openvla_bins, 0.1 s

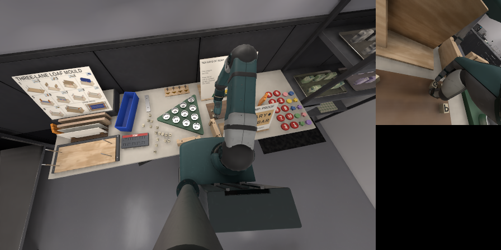R 224 -76 960, 12 40 91, -25 90 -36, 13, tips 15 27 124, 15 66 125, 6 44 74. Base. Head -3 68. Camera 893, 0 -37 -93

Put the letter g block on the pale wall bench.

128 128 128 128 128 128 35 128 129 128 128 127 128 128 128 128 128 128 128 128 128
